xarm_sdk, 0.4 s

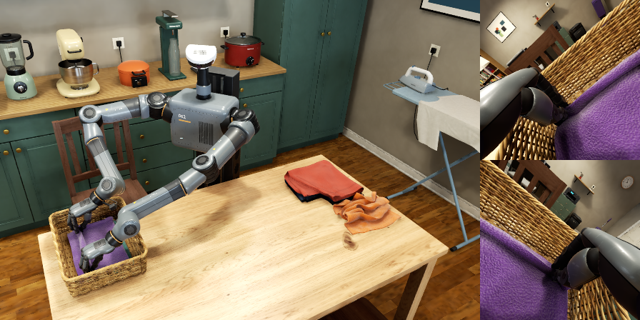R 620 -292 813, 21 -19 -96, 73 -62 28, 0, tips 15 34 124, 24 50 125, 6 52 126, -13 47 121. L 765 -116 810, 22 -17 -96, -72 63 -28, 0, tips 16 -38 124, 24 -53 126, 6 -52 125, -13 -48 121. Base. Camera 1532 722 1915, -80 -29 -53, -36 93 3
right.set_servo_cartesian([620.3, -291.9, 812.8, 163.6, 0.2, 49.5])
right.set_gripper_position(2)
right.move_thumb(14.5, 34.2, 124.1)
right.move_index(23.7, 50.1, 124.8)
right.move_middle(5.6, 51.8, 126.1)
right.move_ring(-12.6, 47.2, 121.3)
left.set_servo_cartesian([765.0, -115.8, 809.8, -163.9, 0.8, -130.9])
left.set_gripper_position(0)
left.move_thumb(16.2, -37.9, 124.4)
left.move_index(24.0, -52.9, 125.7)
left.move_middle(5.6, -51.9, 124.9)
left.move_ring(-12.6, -47.5, 120.8)
base.move(0.0, 0.0, 0.0)

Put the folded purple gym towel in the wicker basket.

right.set_servo_cartesian([622.7, -296.0, 812.7, 161.5, 0.1, 49.1])
right.set_gripper_position(0)
right.move_thumb(21.2, 70.9, 107.1)
right.move_index(21.8, 30.0, 115.0)
right.move_middle(5.6, 38.8, 118.8)
right.move_ring(-13.1, 47.1, 121.2)
left.set_servo_cartesian([768.4, -118.7, 809.1, -161.7, 0.9, -130.9])
left.move_thumb(22.2, -74.8, 106.1)
left.move_index(21.9, -29.1, 114.4)
left.move_middle(5.6, -41.1, 119.0)
left.move_ring(-13.1, -47.8, 120.4)
